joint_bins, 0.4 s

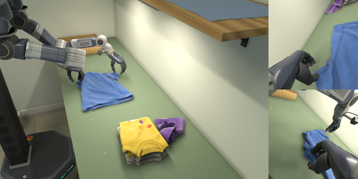R joints 10 76 -118 112 27 -76 103, 355 36 828, 0 0 -100, 95 33 0, 28, tips 15 25 124, 21 68 125, 4 68 125, -13 69 121, -27 71 110. L joints 7 46 -33 60 30 -63 -12, 644 63 828, 0 0 -100, -85 52 0, 34, tips 15 -23 124, 21 -72 125, 4 -71 126, -12 -72 121, -27 -74 110. Torso joints 568. Base. Camera 370 -1225 1563, 24 79 -56, 96 -28 1

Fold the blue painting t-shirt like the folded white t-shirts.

127 126 126 125 126 130 128 73 128 128 128 128 128 128 128 128 128 128 128 128 128 128 128 127 127 128 125 128 132 127 90 128 128 128 128 128 128 128 128 128 128 128 128 128 128 128 128 128 128 128
